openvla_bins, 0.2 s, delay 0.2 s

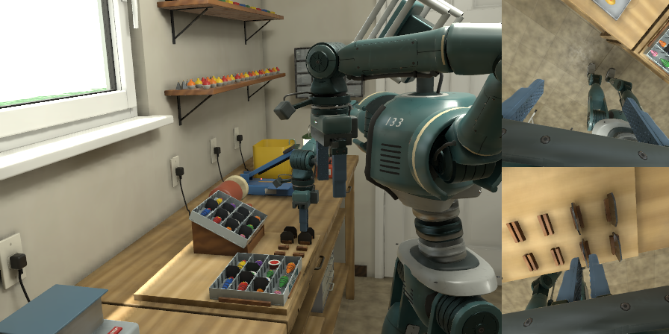R 163 182 1568, 5 98 21, 28 -22 93, 12. L 141 25 902, 5 97 22, -8 -21 97, 110. Base. Camera 603, -5 -97 -22

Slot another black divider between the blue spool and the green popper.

128 135 129 128 128 128 28 128 128 128 128 128 128 255 128 128 128
